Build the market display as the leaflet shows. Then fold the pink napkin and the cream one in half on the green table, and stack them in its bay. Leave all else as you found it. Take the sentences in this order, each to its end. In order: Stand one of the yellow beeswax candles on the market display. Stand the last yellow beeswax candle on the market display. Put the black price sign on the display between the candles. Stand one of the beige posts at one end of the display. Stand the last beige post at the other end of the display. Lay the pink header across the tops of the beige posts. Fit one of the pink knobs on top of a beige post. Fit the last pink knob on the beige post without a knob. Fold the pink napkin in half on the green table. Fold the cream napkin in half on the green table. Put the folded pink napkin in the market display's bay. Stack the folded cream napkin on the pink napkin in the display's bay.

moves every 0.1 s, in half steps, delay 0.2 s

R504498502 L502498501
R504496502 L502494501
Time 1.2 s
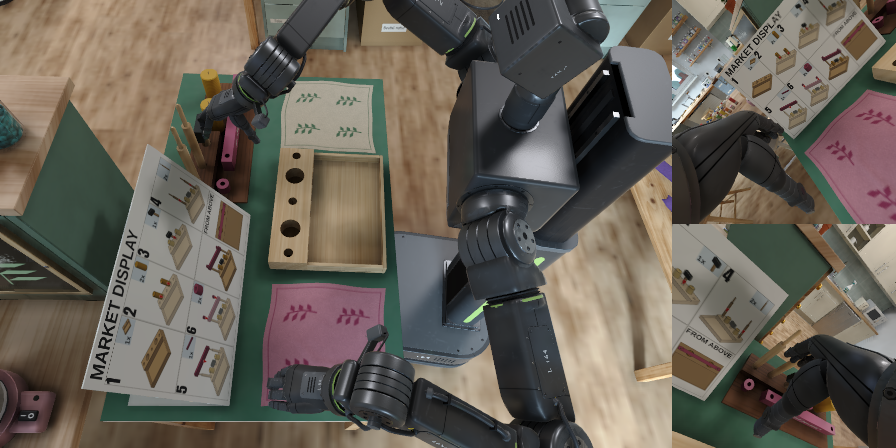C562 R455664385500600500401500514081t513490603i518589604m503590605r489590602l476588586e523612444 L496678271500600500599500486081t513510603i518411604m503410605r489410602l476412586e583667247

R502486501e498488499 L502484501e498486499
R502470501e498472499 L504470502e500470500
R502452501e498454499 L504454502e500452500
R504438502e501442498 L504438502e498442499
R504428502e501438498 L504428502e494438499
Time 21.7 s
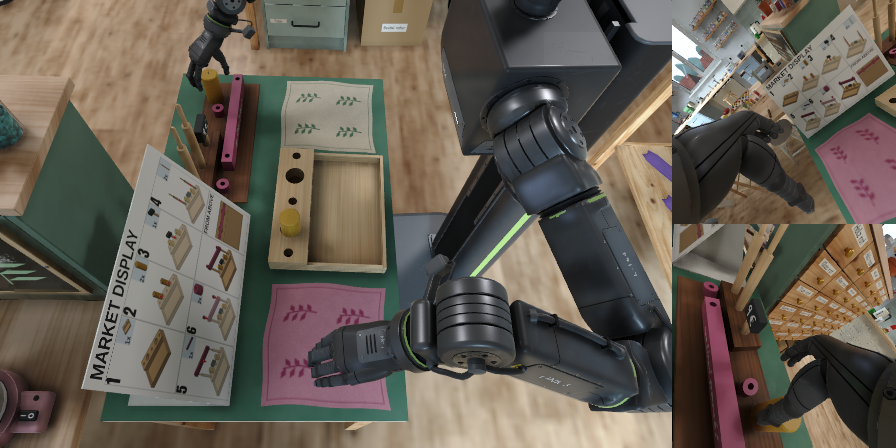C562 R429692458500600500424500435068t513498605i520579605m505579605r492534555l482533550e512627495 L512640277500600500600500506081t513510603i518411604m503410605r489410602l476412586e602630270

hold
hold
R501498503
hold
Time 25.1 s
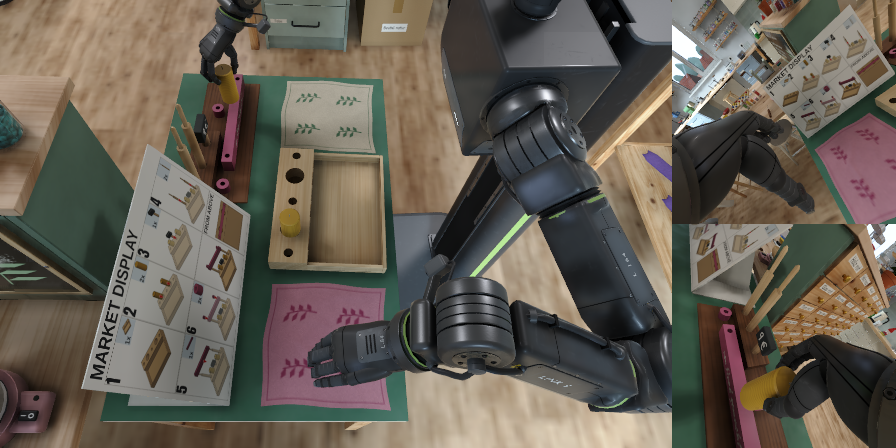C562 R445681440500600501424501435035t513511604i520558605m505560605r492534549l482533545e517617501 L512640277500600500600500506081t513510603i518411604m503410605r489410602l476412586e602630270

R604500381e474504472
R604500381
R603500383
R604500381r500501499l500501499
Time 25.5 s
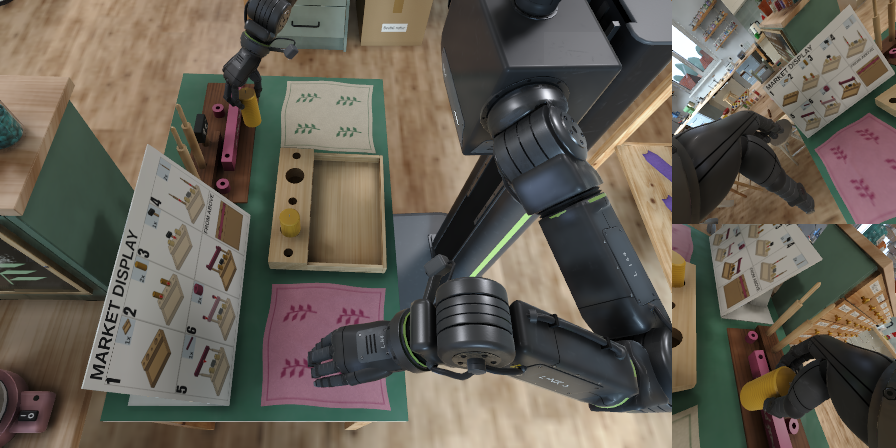C562 R460681422500600501424501435035t513511604i520558605m505560605r492535548l482534543e514617498 L512641276500600500600500506081t513510603i518411604m503410605r489410602l476412586e602630270

R600502384
R593512393e453530428
R579524409e458532431
R557534438
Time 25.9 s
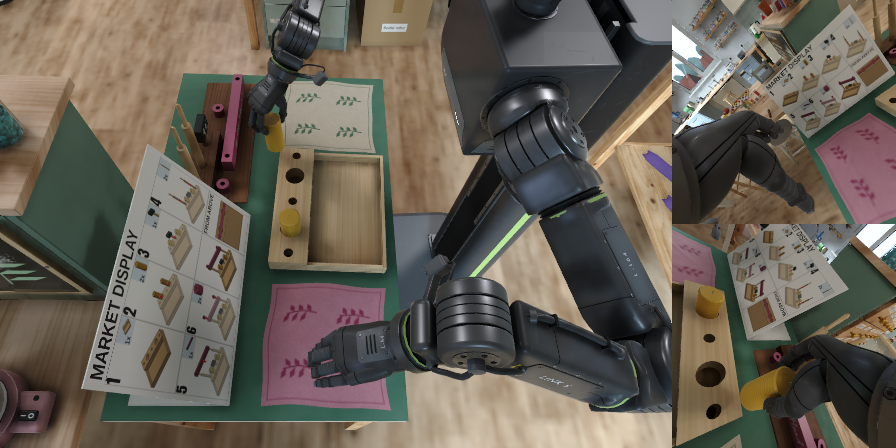C562 R475682404500600501424501435035t513511604i520558605m505560605r492535547l482535543e507621489 L512641276500600500600500506081t513510603i518411604m503410605r489410602l476412586e602630270

R534540464
R517530486
hold
hold
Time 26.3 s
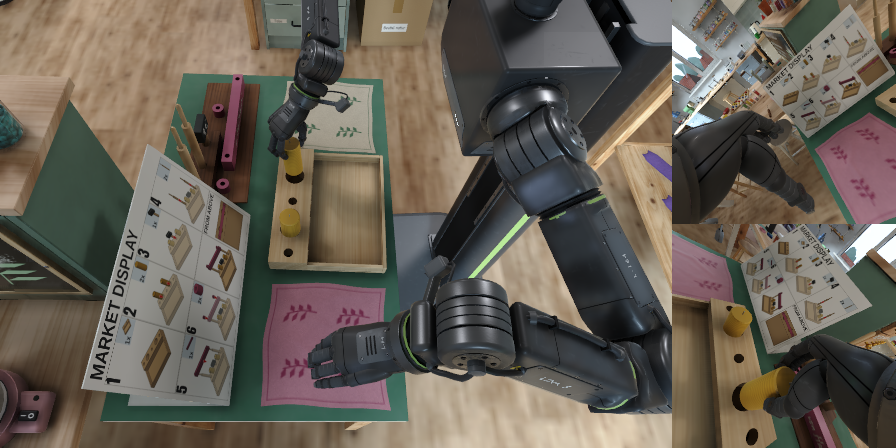C562 R484687393500600501424501435035t513511604i520558605m505560605r492535547l482535543e503626482 L512641276500600500600500506081t513510603i518411604m503410605r489410602l476412586e602630270

R502502501
R502500501
hold
hold
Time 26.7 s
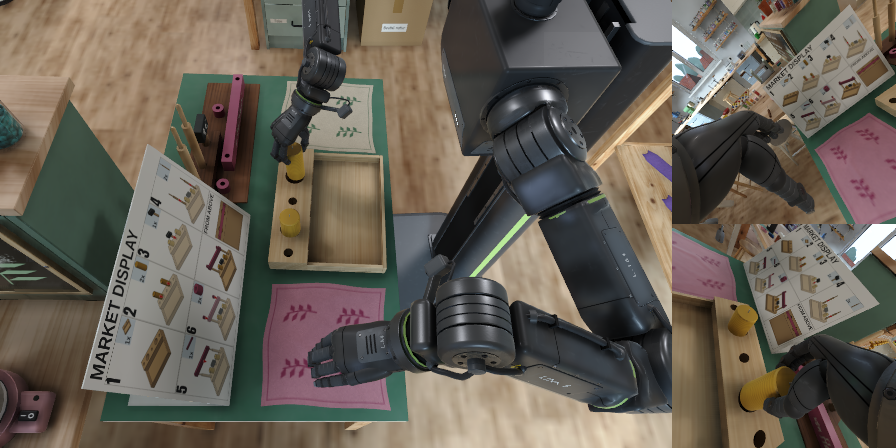C562 R484689393500600501424501435035t513511604i520558605m505560605r492535547l482535543e503627482 L512641276500600500600500506081t513510603i518411604m503410605r489410602l476412586e602630270

R500504500504500502500
R498512499508500502500
R497522496
R499530497506500501500
R500534500
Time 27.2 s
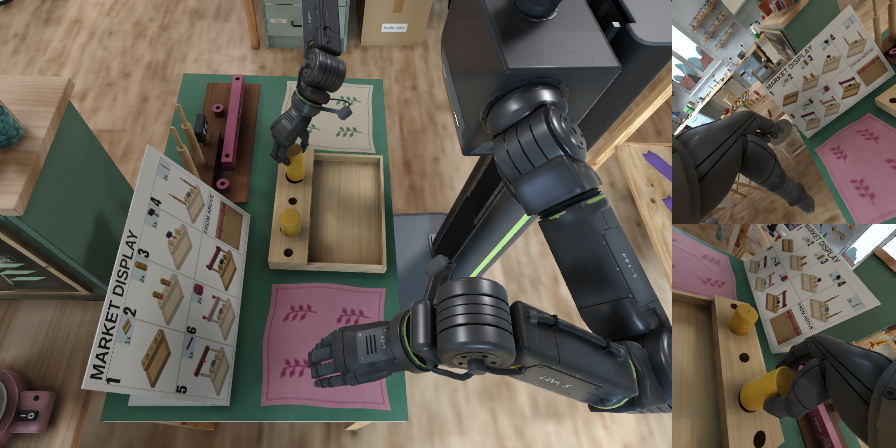C562 R484690393500600503424502435035t513511604i520558605m505560605r492535547l482535543e503627481 L512641276500600500600500506081t513510603i518411604m503410605r489410602l476412586e602630270

R501538503
R501538503
R502538501
R502532501
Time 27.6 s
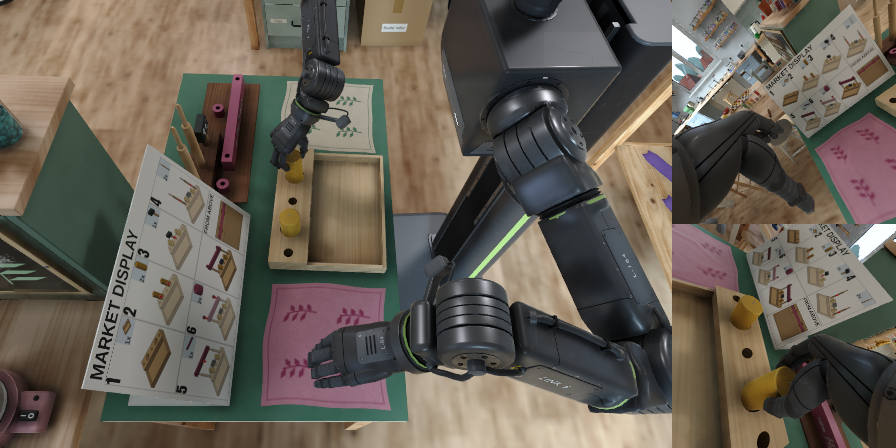C562 R483695393500600505424503435035t513511604i520558605m505560605r492535547l482535543e503631479 L512641276500600500600500506081t513510603i518411604m503410605r489410602l476412586e602630270

R502524501e499510493
R502514501
hold
hold
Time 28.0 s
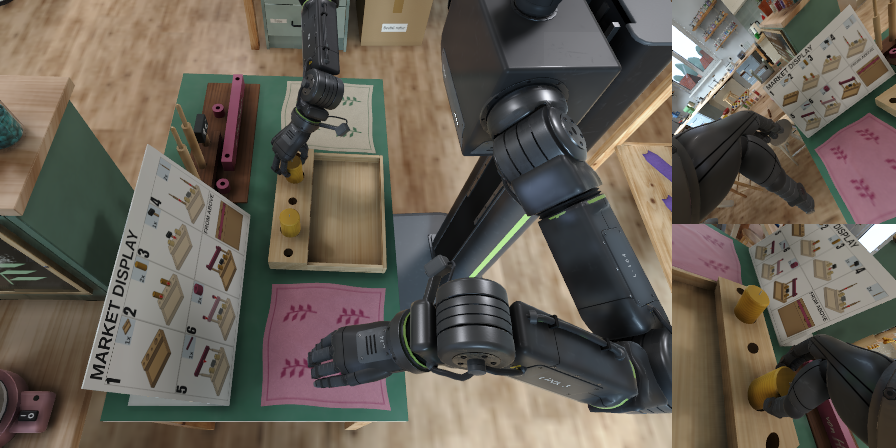C562 R483700393500600505424503435035t513511604i520558605m505560605r492535547l482535543e503633478 L512641276500600500600500506081t513510603i518411604m503410605r489410602l476412586e602630270

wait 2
R501500503t500509499i500496499m500496499
R502498501t500501500i500501500m500500501
R502496501t500499500m500501500
R502494501t500499500i500502500m500502500
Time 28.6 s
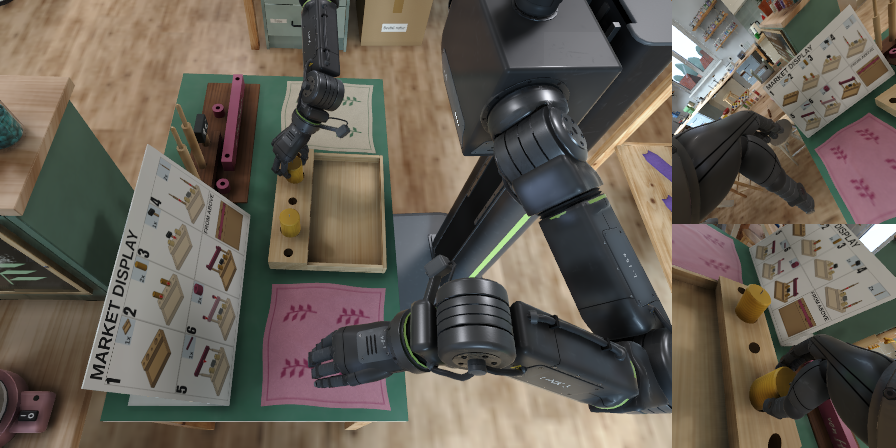C562 R483701392499600505424503435037t513509604i520558605m505560605r492535547l482535543e503633478 L512641276500600500600500506081t513510603i518411604m503410605r489410602l476412586e602630270

R502480501t500499500i500502500m500502500
R500464504499502502500t500498500i500503500m500503500
R487442520499510502500t500497500i500509500m500507500r500500501l500499503
R469428540497520501500t500499500r500499505
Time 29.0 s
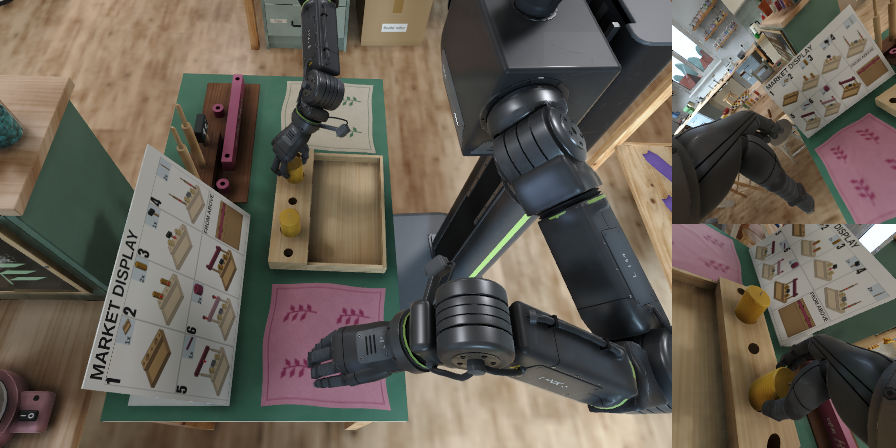C562 R483699392499600505424503435042t513507604i520560605m505562605r492535547l482535543e503632478 L512641276500600500600500506081t513510603i518411604m503410605r489410602l476412586e602630270

R445426563497528501500l501498505e516452545
R428432581497534501500t500502500r500499503l500499502e523452554
R413442592497538501500t500504500r500500502l500500501e527454556
R403450593497540501500r500500502l500500501
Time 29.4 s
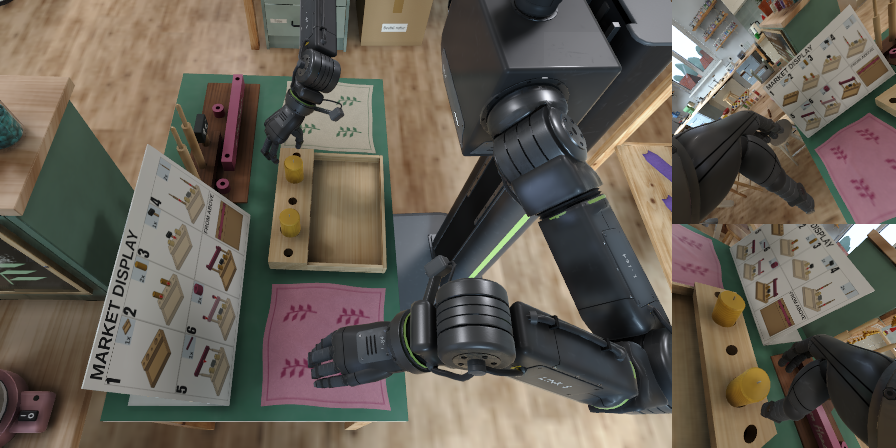C562 R477688400499600503417501445050t513506604i520568605m505569605r492534552l482533547e505626485 L512641276500600500600500506081t513510603i518411604m503410605r489410602l476412586e602630270

R396462587497540501500m501500500l501499502
R388476575497540501500r500500502l501499502
R385494560497540501500
R384508546497538501500l500500501e481504472
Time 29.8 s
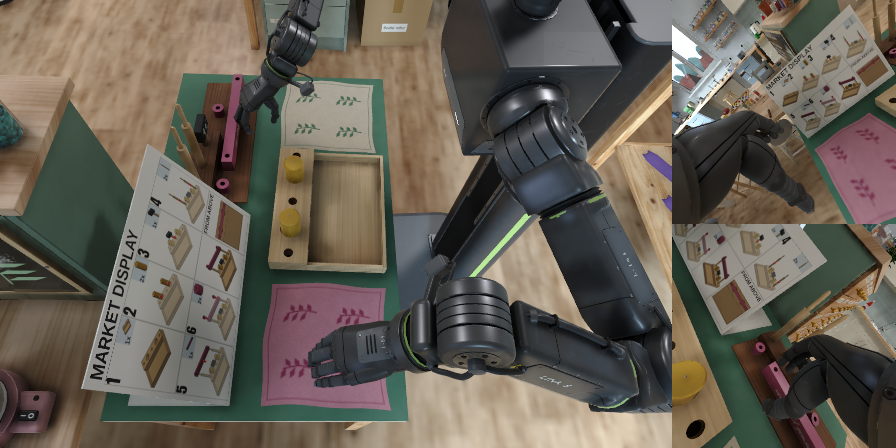C562 R461682413500600502407501463047t513509604i520568605m505569605r492534554l482532549e508621491 L512641276500600500600500506081t513510603i518411604m503410605r489410602l476412586e602630270

R385522531499536502500r500500501e475512459
R386532520499534502500e467516443
R389538515499534502500
R394538510499532502500
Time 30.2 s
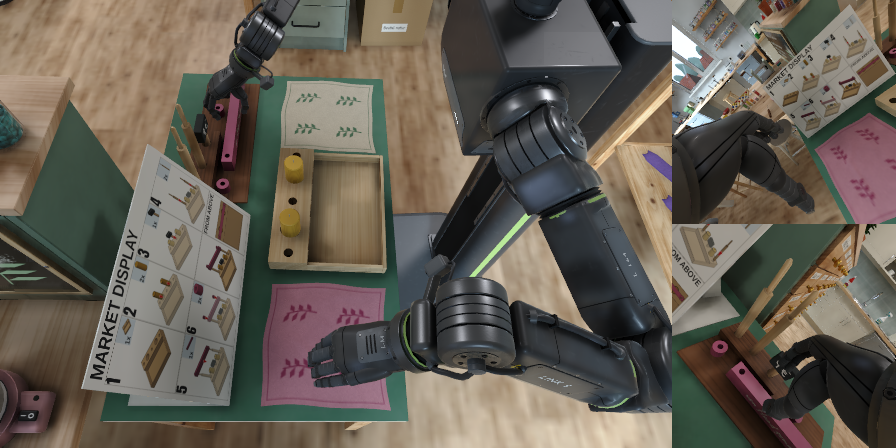C562 R443684419501600501402501482046t513510604i520568605m506569605r492534555l482532549e505622486 L512641276500600500600500506081t513510603i518411604m503410605r489410602l476412586e602630270

R414532508498526504500
R435524506498518504500
R462516502
R481508501499506502500
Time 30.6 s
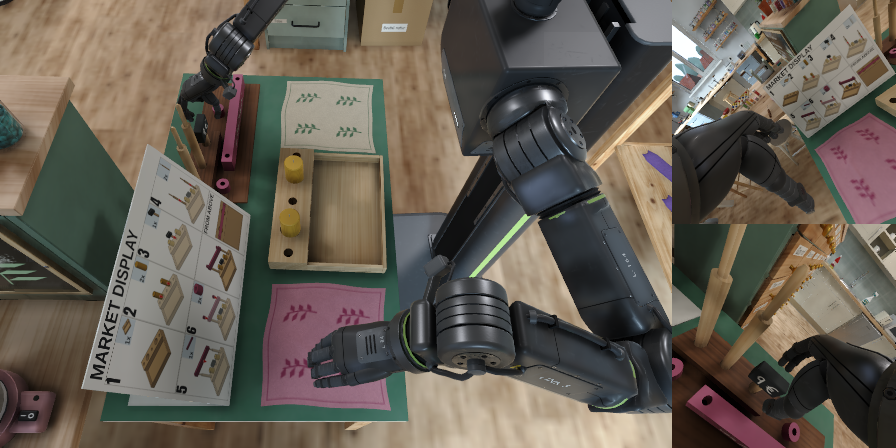C562 R429689420501600500400501497046t513510604i520569605m506569605r492534555l482532550e501626477 L512641276500600500600500506081t513510603i518411604m503410605r489410602l476412586e602630270

hold
hold
hold
hold
